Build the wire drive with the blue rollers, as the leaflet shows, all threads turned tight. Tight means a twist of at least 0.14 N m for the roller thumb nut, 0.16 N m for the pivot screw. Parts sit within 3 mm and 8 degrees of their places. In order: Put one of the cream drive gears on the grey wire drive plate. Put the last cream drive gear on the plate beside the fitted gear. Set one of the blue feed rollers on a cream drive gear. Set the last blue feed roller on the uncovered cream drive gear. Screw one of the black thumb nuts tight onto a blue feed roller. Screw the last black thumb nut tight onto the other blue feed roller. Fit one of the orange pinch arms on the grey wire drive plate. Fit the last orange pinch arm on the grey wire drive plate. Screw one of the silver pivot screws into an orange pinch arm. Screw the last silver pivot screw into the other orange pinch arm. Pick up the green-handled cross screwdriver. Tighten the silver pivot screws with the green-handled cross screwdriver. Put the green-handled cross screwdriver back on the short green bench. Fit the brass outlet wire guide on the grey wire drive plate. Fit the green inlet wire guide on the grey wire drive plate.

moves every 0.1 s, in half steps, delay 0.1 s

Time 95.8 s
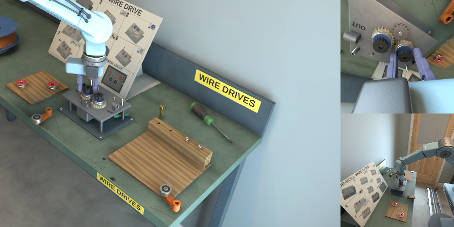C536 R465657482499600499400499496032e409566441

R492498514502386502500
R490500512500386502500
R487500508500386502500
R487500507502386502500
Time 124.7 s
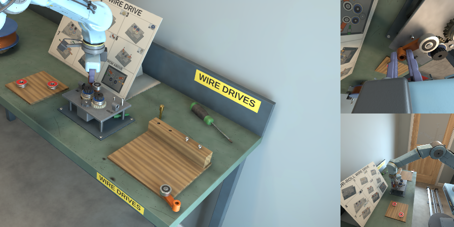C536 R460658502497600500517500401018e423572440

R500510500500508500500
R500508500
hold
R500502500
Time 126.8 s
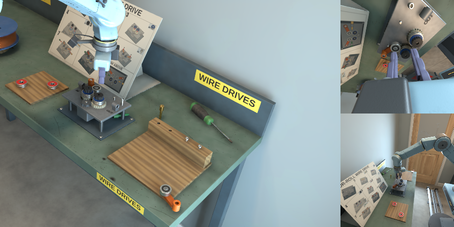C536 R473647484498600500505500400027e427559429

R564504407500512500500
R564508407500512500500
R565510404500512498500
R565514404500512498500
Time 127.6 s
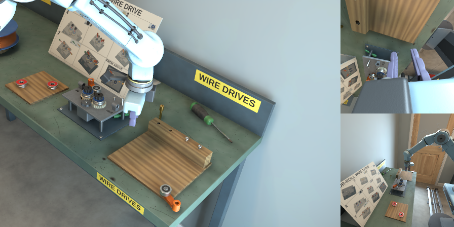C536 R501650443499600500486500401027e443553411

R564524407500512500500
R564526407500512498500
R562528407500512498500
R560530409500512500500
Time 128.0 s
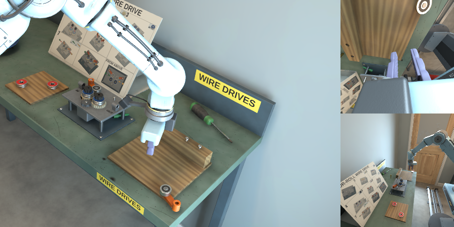C536 R515656422499600500477500403027e453556403

R561530411500512500500
R556532418500510498500
R546530432500508498500
R532526451
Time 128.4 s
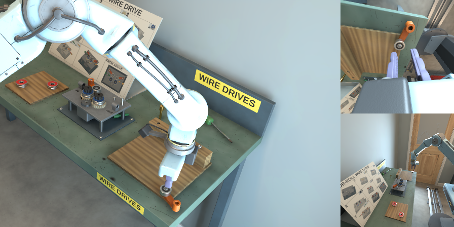C536 R526661405499600500469500405027e464562395

R521522470
R510512486
hold
hold
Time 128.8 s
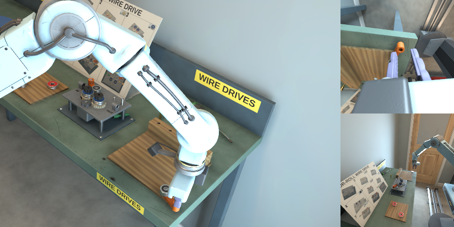C536 R532667395500600500467500406027e469566391

R499514504
R496526509
R496530509
R499526504
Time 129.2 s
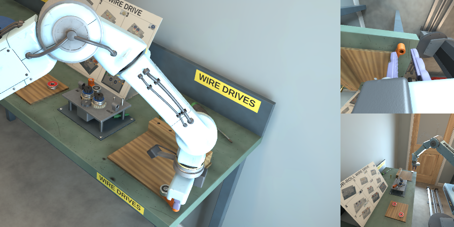C536 R532670396500600500467500406027e469568392

R500524500
R500520500
R498510498
hold
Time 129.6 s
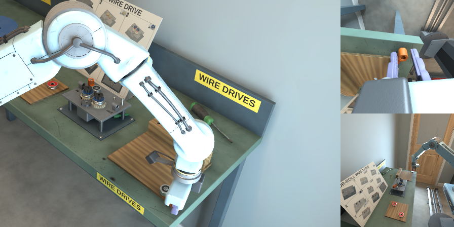C536 R532675397500600500467500406027e471570392

R500502498
R500500498500500500473
hold
hold
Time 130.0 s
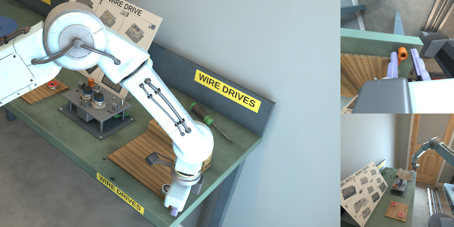C536 R532675396500600500467500406025e471571392

hold
hold
hold
hold
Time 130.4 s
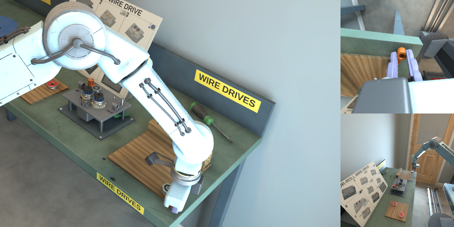C536 R532675396500600500467500406018e471570392

hold
R499484504
R494466513500498500500
R482450534500492500500
R470444557500486500500
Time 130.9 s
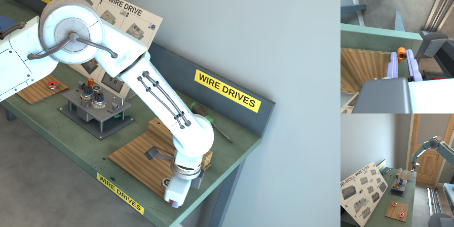C536 R531671398500600500468500405018e469568393

R460442579500480500500
R452446589500478500500
R447452596500476500500
R447456597500476502500
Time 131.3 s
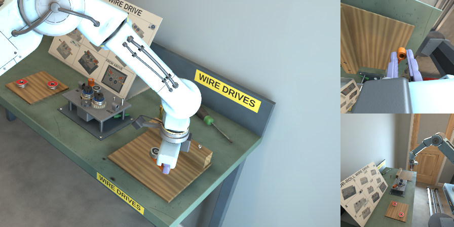C536 R522659416501600500483500402018e460560399

R448460601500476502500
R448464601500478500500
R444466602500478500500
R444470602500476500500
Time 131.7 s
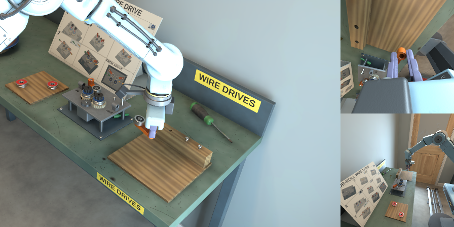C536 R510650437500600500500500400018e450556407

R444476604502476500500
R444482604502478500500
R444490604500478500500
R444498604500476502500
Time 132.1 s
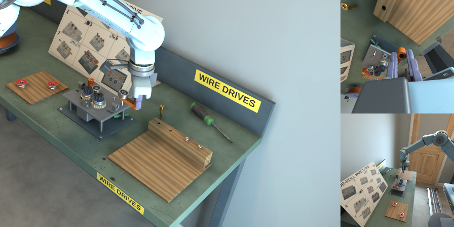C536 R499646457500600500515500401018e442556415

R450516591500478502500
R461530573500482500500
R476538547
R488536523
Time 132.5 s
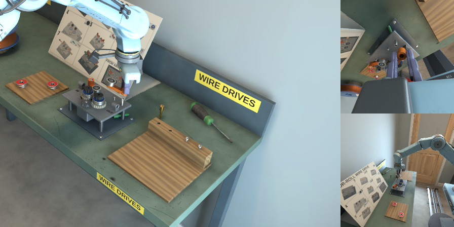C536 R489649477500600500531500405018e438562425

R497522505
hold
hold
hold
R500496500503498493500
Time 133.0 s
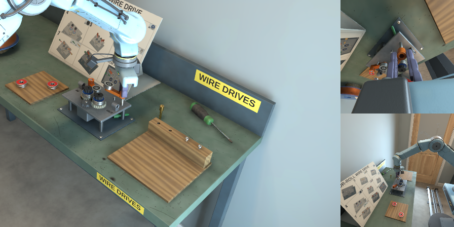C536 R487654480500600500532500405018e438565427

R500492502506498487500
R498492502506500480500
R500496500506500477500
R500502500506498478500
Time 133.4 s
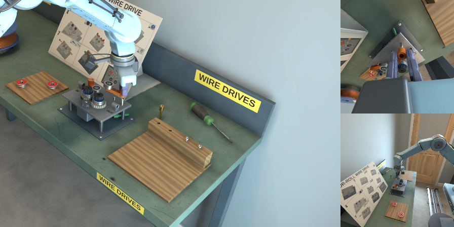C536 R488653480509600503533500405018e434562427

R500504500505498485500
R502504500502500491500
hold
hold
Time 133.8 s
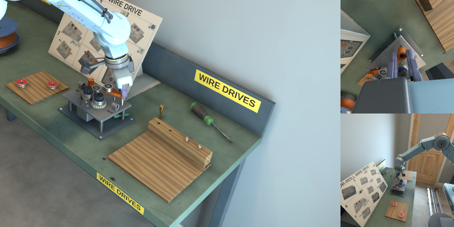C536 R488653480521598507533499406018e430559428

hold
R500502500
R500504498
R500506498
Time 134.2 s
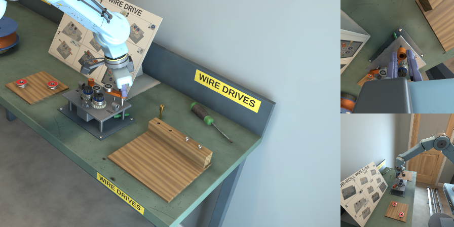C536 R488654480521598507533499406018e429560428

R500506498
R500506500
R500506500
R498504500
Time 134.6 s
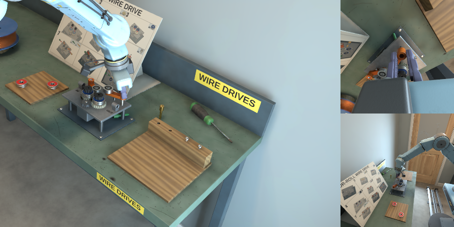C536 R488655480521598507533499406018e430560428

R498504500
R500504500
R500504500
R500504500
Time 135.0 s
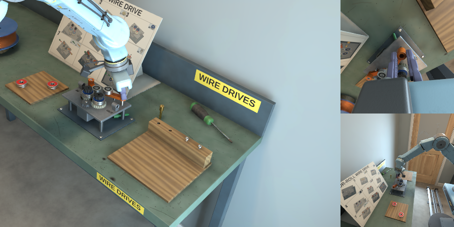C536 R488656480521598507533499406018e430560429

hold
R500504500
R500508500
R500512500
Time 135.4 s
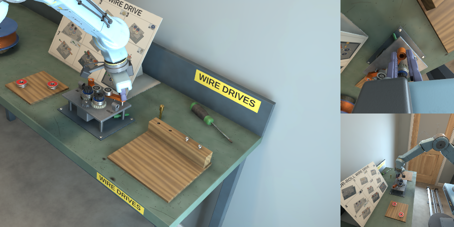C536 R487657480521598507533499406018e430561429

R500512500
R500510498500498500500
R500510498500496500500
R500508500500494500500
